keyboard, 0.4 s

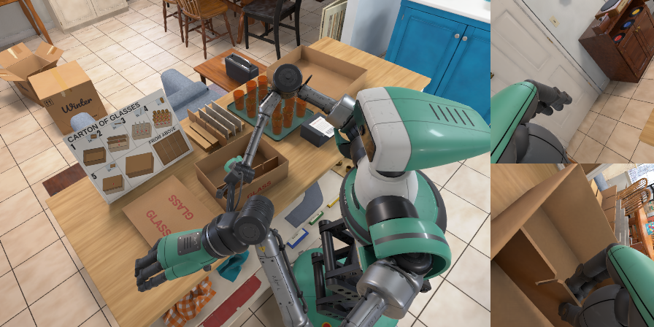R -73 962 770, 27 92 28, -62 -5 78, 0, tips 16 39 124, 23 54 125, 6 52 125, -10 43 56, -22 42 51. L -162 574 247, -27 96 -3, 95 27 13, 96, tips 15 12 123, 21 -106 124, 4 -106 125, -13 -107 122, -28 -104 102. Base. Camera 1029, -4 75 66, 100 5 0

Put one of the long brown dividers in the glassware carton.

R> d2 f5 s1 k2 q5 thumb -3 -20 8 index 2 12 4 middle 1 11 5
